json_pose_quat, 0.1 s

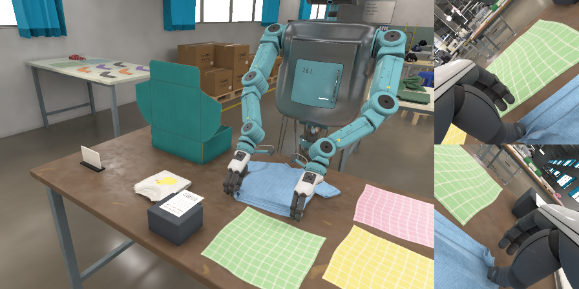R 658 -72 826, 22 0 -98, 97 2 22, 30, tips 15 24 124, 21 69 125, 4 70 125. L 657 154 826, 22 1 -97, -97 -8 -22, 30, tips 15 -24 124, 21 -69 125, 4 -69 125. Base. Camera 1418 345 1395, -76 -50 -42, -56 83 3
{"right": {"position": [0.658, -0.072, 0.826], "rotation": [0.081, 0.694, 0.711, 0.077], "gripper": 0.030, "thumb": [0.015, 0.024, 0.124], "index": [0.021, 0.069, 0.125], "middle": [0.004, 0.070, 0.125]}, "left": {"position": [0.657, 0.154, 0.826], "rotation": [0.079, -0.730, 0.674, -0.081], "gripper": 0.030, "thumb": [0.015, -0.024, 0.124], "index": [0.021, -0.069, 0.125], "middle": [0.004, -0.069, 0.125]}, "base": [0.000, 0.000, 0.000]}

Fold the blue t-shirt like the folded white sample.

{"right": {"position": [0.671, -0.074, 0.828], "rotation": [0.129, 0.678, 0.714, 0.121], "thumb": [0.015, 0.025, 0.124], "index": [0.021, 0.070, 0.125]}, "left": {"position": [0.670, 0.153, 0.828], "rotation": [0.122, -0.711, 0.681, -0.124], "gripper": 0.031}}
